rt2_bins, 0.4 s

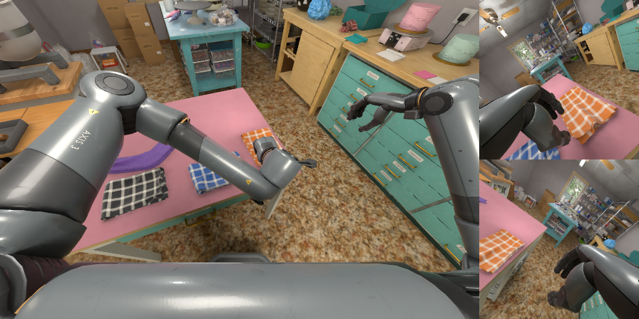R 532 -393 338, 13 9 -99, 94 29 15, 35, tips 17 21 123, 26 72 125, 6 73 125, -15 73 121. L 471 -100 229, 25 -5 -97, -95 -20 -23, 33, tips 17 -22 124, 26 -72 125, 6 -72 125, -15 -72 121. Base. Head 0 54. Camera 123 0 695, 58 0 -81, 0 -100 0

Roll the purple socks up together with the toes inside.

0 128 128 128 128 128 128 160 128 128 128 128 128 128 128 128 128 128 128 128 122 147 139 127 132 120 166 128 128 128 128 128 128 128 128 128 128 128 128 128 128 128 128 128
